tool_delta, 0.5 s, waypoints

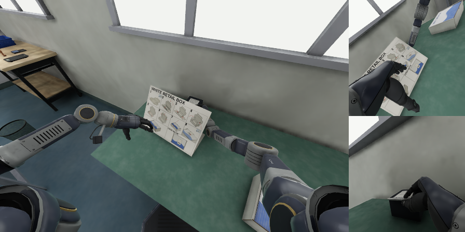R 151 609 627, -61 40 69, 43 -56 71, 0, tips 16 40 124, 16 57 125, 6 43 74, -10 40 66, -21 39 60. L -170 491 318, 20 98 7, -93 21 -29, 96, tips 15 12 123, 21 -106 124, 4 -107 125, -13 -107 122, -28 -104 102. Base. Head 0 48. Camera 1452, 0 75 67, 100 0 0

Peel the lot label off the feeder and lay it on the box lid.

R513522491t500505498i501493498m500500495r500500495l501501495 L500500500t499499500i500500500m500501501r500500500l500500500 B500500500
